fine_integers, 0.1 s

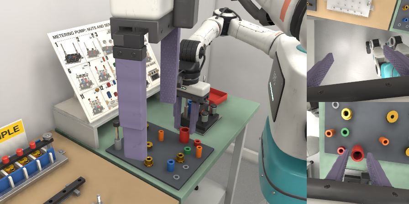R 365 -127 64, 0 0 -100, 95 -32 0, 46. L 330 320 366, 0 0 -100, 0 -100 0, 128. Base. Camera 240 609 549, 27 -84 -47, -95 -31 0
36495,-12692,6406,-25547,-18277,0,4567,32993,31968,36571,31393,-17,-4,12800,0,0,0

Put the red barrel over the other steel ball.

36468,-12697,5098,-25547,-18280,-15,4567,32983,31959,36577,31395,-17,-3,12800,0,10,-2
